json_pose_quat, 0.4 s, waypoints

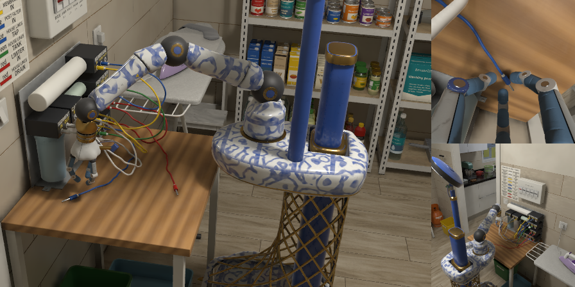R 604 286 75, 10 -1 -99, 9 100 0, 25, tips 0 -20 147, 18 10 147, -18 10 147. Base. Camera -54 1747 1075, 14 -87 -48, -98 -18 4
{"arm": {"position": [0.604, 0.286, 0.075], "rotation": [0.052, 0.043, 0.998, -0.002], "gripper": 0.025, "thumb": [0.000, -0.020, 0.147], "index": [0.018, 0.010, 0.147], "middle": [-0.018, 0.010, 0.147]}, "base": [0.000, 0.000, 0.000]}

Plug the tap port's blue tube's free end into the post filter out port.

{"arm": {"position": [0.624, 0.285, 0.040], "thumb": [0.000, -0.021, 0.147], "middle": [-0.018, 0.011, 0.147]}}
